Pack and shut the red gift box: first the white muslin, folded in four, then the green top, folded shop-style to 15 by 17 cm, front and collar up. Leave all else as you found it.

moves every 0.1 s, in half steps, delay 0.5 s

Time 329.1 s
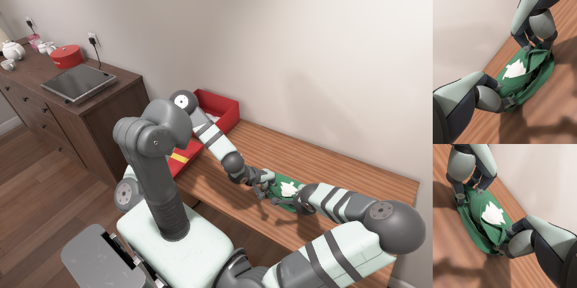C543 R549709389494599512542492591005t513527605i519544606m503545605r489538602e564619311 L526709404513599497425508435002t513470605i517456606m503455605r489461602e463619419

R500490502498498500500 L500492502
hold
R498500498500500500500
hold
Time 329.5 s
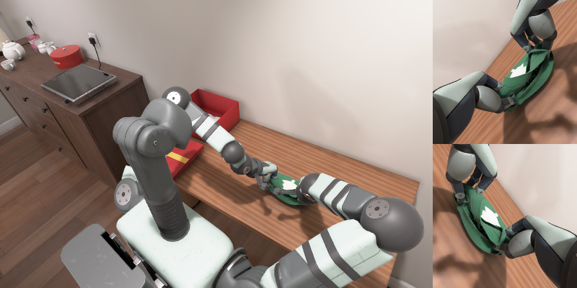C543 R550703392493599509542495591005t513527605i519544606m503545605r489538602e562616310 L528703407511599495424505435002t514470605i518456606m503455605r489461602e458616420

hold
R498498500
hold
R501494504 L502496504500500502500
R507488509 L507488511
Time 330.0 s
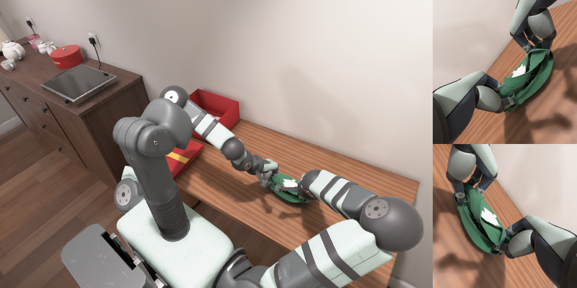C543 R551701392492599508541496591005t513527605i519544606m503545605r489538602e561615310 L529701407511599495424505435002t514470605i518456606m503455605r489461602e457615420

R512484517498500500500 L510482517498500502500
R512480519 L512480519
R513476521498500502500 L513476521498500502500
R515472520498498502500 L515472522498500502500
R515470520496498501500 L515468522498500502500
R515466520496500501500 L515466520498500502500
